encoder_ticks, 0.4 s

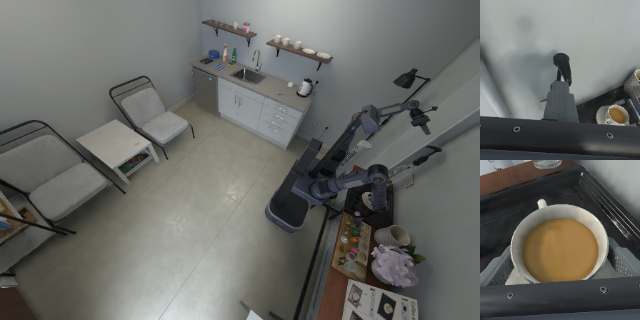R joints -40 35 -41 116 85 50 -133, 464 -6 1064, 29 77 -57, 94 -35 0, 110. L joints -83 -19 -63 54 -11 77 -31, 453 368 1508, 79 -45 -42, -50 -87 1, 0. Torso joints 584. Base. Camera -259 -1094 2167, -27 55 -79, 83 54 9
1594,2441,1577,3372,3018,2620,540,110,1103,1830,1331,2661,1924,2925,1690,0,584,0,0,2048

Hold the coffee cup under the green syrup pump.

1584,2462,1572,3369,3044,2624,527,110,1104,1830,1333,2663,1924,2924,1690,0,584,0,0,2048
